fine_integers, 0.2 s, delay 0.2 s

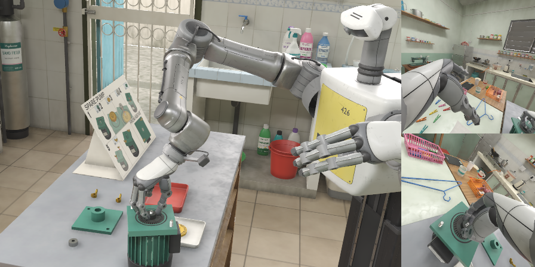R 630 10 161, 0 0 -100, 99 17 0, 18, tips 15 31 134, 26 65 135, 7 66 136, -11 43 71. L 434 415 489, 53 -58 -62, -84 -43 -32, 104, tips 9 10 133, 25 -112 135, 7 -113 135, -11 -113 131. Base. Camera 855 1054 818, -29 -88 -38, -96 29 6
62974,982,16136,20281,23979,-38,1838,1535,3110,13419,2566,6550,13550,706,6586,13563,-1078,4318,7116,43382,41502,48926,21735,-15757,12685,10370,877,988,13310,2492,-11248,13484,650,-11252,13532,-1138,-11321,13130,0,0,0

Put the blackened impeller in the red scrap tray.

62962,1018,16995,20281,23984,-40,140,1636,4420,13079,2473,5801,13351,593,5812,13246,-1077,4323,6589,43382,41502,48926,21732,-15752,12689,10370,877,986,13311,2492,-11248,13484,650,-11251,13532,-1138,-11321,13130,0,-4,-2
